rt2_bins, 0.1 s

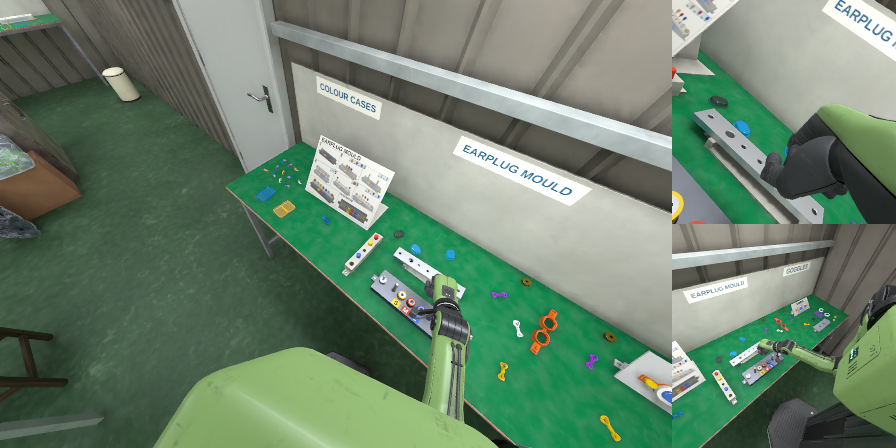R 486 -168 100, 33 0 -95, 95 -2 33, 0, tips 35 56 110, 20 36 78, 5 38 72, -10 36 62. Base. Camera 117 28 832, 54 23 -81, 39 -92 0

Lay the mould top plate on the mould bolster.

0 128 128 128 128 128 128 68 125 115 127 129 150 130 128 153 135 126 157 143 128 128 128
